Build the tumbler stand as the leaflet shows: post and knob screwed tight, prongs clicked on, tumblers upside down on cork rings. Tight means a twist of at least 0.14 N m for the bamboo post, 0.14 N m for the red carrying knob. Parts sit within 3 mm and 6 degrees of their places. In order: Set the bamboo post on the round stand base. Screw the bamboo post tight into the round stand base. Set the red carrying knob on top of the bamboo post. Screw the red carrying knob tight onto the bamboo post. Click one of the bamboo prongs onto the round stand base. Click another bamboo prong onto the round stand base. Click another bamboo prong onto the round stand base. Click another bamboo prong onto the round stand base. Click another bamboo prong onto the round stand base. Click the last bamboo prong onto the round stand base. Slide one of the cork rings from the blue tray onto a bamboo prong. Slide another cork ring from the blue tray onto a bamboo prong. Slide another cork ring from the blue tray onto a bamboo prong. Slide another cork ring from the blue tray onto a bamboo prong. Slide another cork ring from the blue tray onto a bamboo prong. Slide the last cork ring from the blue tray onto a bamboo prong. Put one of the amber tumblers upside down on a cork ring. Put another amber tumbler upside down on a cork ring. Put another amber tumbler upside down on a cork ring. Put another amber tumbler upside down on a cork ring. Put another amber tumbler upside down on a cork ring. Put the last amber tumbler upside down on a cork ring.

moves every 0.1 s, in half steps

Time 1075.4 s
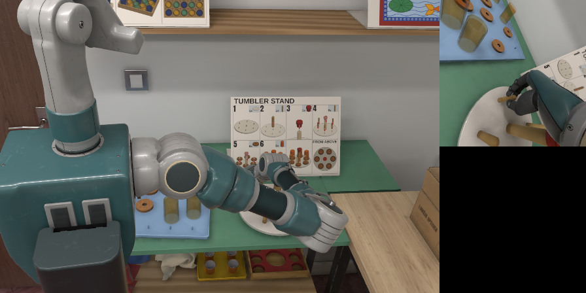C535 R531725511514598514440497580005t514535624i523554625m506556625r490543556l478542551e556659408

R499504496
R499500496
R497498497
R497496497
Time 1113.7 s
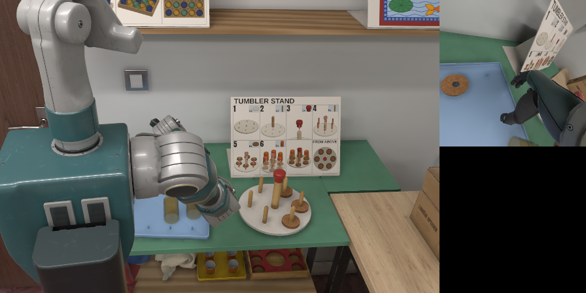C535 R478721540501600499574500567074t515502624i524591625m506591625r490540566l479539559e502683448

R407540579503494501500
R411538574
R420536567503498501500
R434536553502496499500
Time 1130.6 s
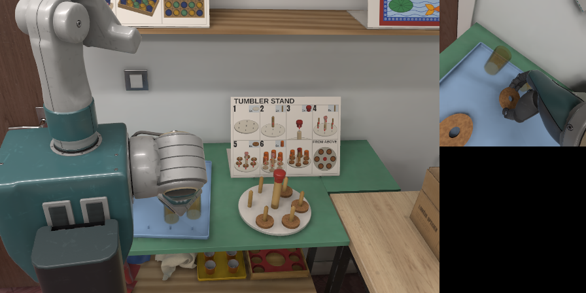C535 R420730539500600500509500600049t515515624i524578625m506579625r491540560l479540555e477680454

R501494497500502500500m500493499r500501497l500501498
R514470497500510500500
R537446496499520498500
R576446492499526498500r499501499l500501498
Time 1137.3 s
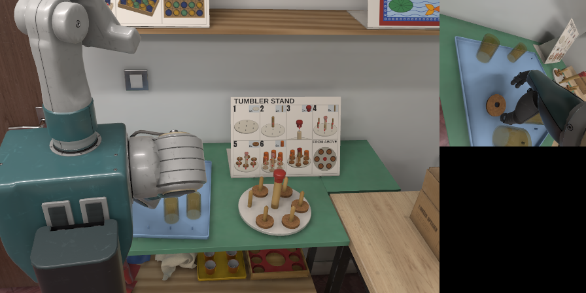C535 R402727517501600500570499571074t515502624i523591625m506591625r490540566l479539560e457675454

R469552490e473474514
R497538497e492488507
hold
hold
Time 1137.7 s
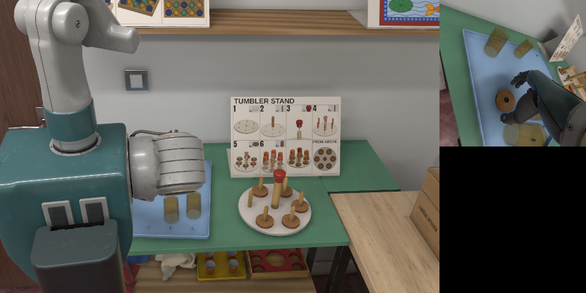C535 R401734517500600500570500571074t515502624i523591625m506591625r490540566l479539560e454672456

R501498497
hold
hold
Re495502493
Re490510482
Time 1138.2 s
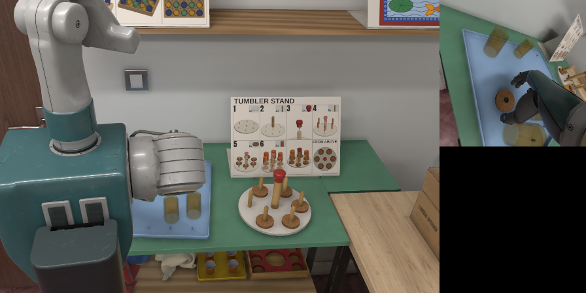C535 R401734517500600499570500571074t515502624i523591625m506591625r490540566l479539560e454673455

Re484516474
Re480518469
R497500497e479516469
Re477512470
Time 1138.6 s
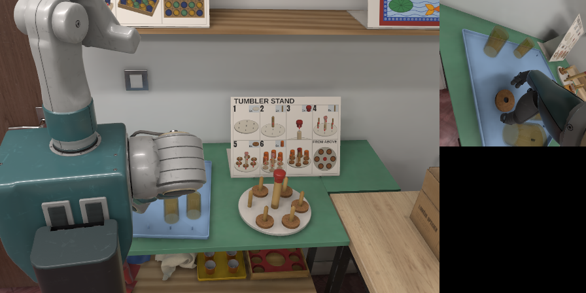C535 R401734517500600499570501571074t515502624i523591625m506591625r490540566l479539560e450676450

hold
hold
hold
R503514497
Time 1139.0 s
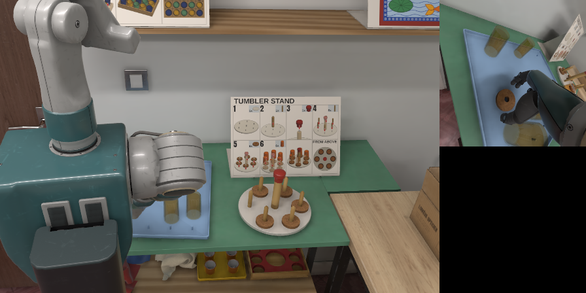C535 R400734517500600499570500571074t515502624i523591625m506591625r490540566l479539560e449677447

R505528496e502496506
R502530495e503494509
R502518499e501492510
Re499494504
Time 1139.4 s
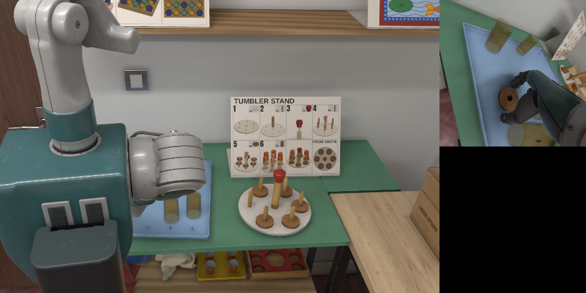C535 R401739516501600500570500571074t515502624i523591625m506591625r490540566l479539560e449677448

R501502497
hold
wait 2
R499500498t500505500i500494500m500495500
hold
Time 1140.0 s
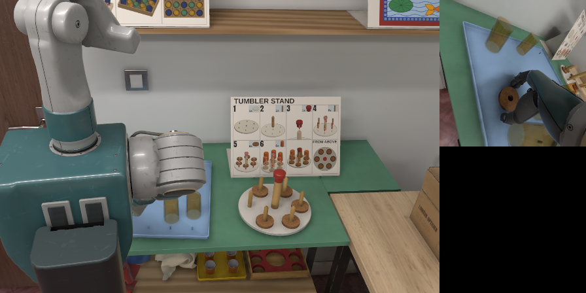C535 R401740517500600499570500571070t515504624i523588625m506590625r490540566l479539560e449677448

R499500496t500505500i500494500e500494506
Rt500505500i500494500m500495500
Rt500505500i500495500m500495500
Ri500495500m500495500
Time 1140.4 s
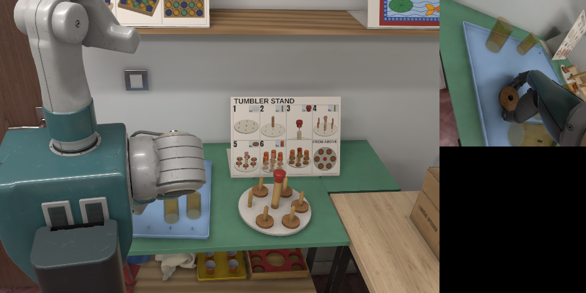C535 R401740516500600500570500571058t515509624i523582625m506584625r490540566l479539560e450676449

Rt500505500i500495500m500495500
Ri500495500m500495500
Rt500505500i500495500m500495500
Rt500499500i500495500m500499500
R501494497t500503500i500499500m500499500
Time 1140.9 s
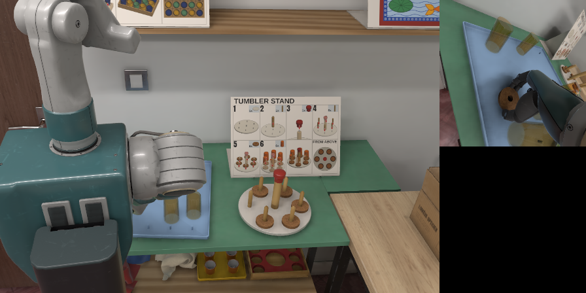C535 R401740516500600500570500571052t515511624i524578625m506579626r490540566l479539560e450676449

R499484498t500509500i500497500m500497499r500500498l500500498e508496510
R499470498t501515499i500496500m500494499r500500497e515492518
R502460499l500500497e519488523
R501464497t501514498i499492499m500492498r500500497l501500497e516488520
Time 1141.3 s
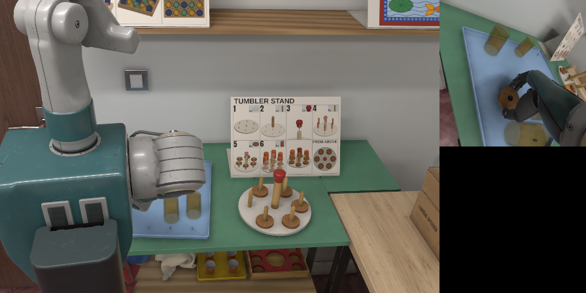C535 R401735516500600500570500571050t515513625i524578626m506579626r490540564l479539558e453675452

R499472498r500500497e510490516
R499484498r500500497l501501498e503492509
Rr500500497l500500498
hold
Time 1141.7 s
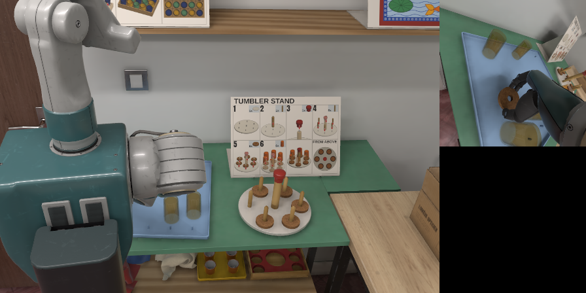C535 R401731516500600500570500571050t515513624i524578626m506578625r491540561l479540555e454674454

Rr500500497l500500498
R506496498500502500500
R526484501500514500500e518494515
R555472506502526499500m500493499r499501499l500501499e543486532
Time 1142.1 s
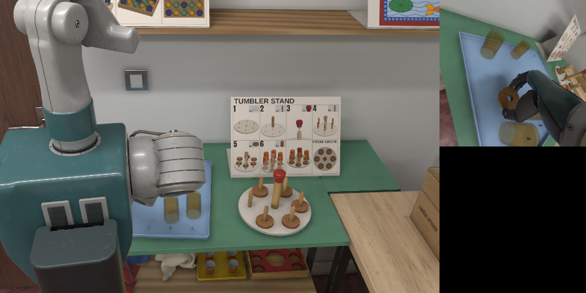C535 R403730516500600499573500568050t515513624i524578626m506578625r491540558l479540553e456674455

R591470510502530499500e571492534
R619476513500528500500e591504523
R632482513498530501500r500501499l500501499e595512511
R634484514498534501500e589510505
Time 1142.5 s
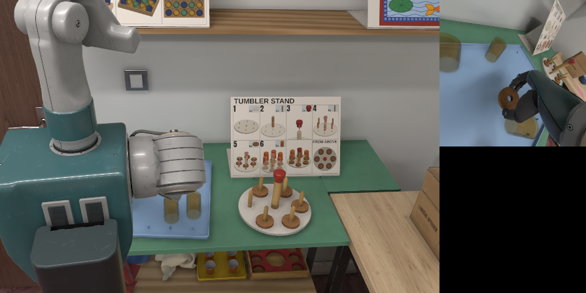C535 R425725520500600500586500552050t515513624i524578626m506578625r490541557l478541552e473674460

R632486513499536498500e581504501
R630484514499534498500r500502499
R628486514499534498500
R630486514499536498500
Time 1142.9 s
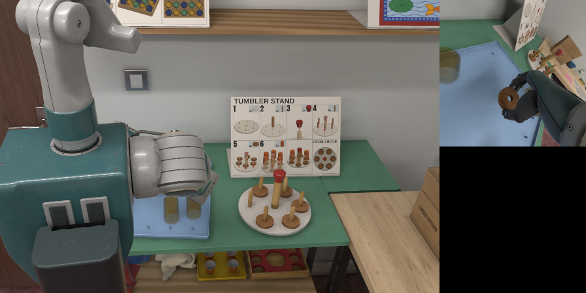C535 R453722523500600499596501529050t515513624i524578626m506578625r490542556l478542551e490675459

R630484514499536498500e579476506
R632484513499534498500e584464511
R632482513501532497500e580466504
R630484507500530500500e569476492
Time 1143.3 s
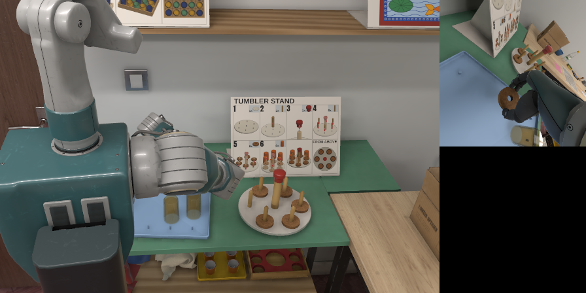C535 R480719527500600499600500505050t515513624i524578626m506578625r490543556l478542551e506670460

R629484499500532500500e568478489
R630484490499534498500e569472486
R629482474501538497500e579460485
R625484458501542497500e586452478
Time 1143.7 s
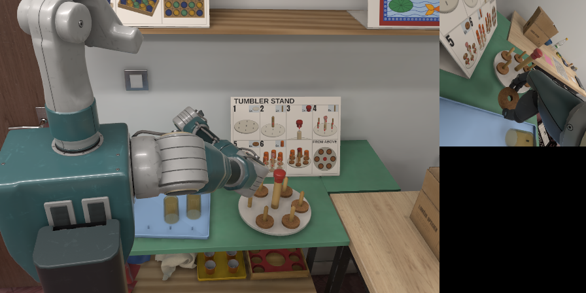C535 R507716525500600500598500480050t515513624i524578626m506578625r490543556l478542551e522664457

R615486440499538498500e587456465
R601490432500530500500e580466455
R573504442500526500500e554484460
R544514461500522500500e524496477
